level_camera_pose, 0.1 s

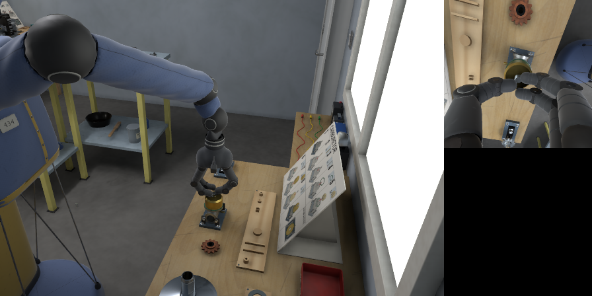R -8 707 944, 1 100 0, -100 1 7, 1, tips 0 -14 159, 15 13 161, -15 6 157. Base. Camera 810, 1 50 87, 100 -2 0
R498677486501600500400501507001t500500500i500500500m500500500 B500500500

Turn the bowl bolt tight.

R499677486500600501413500549000t500506496i500492496
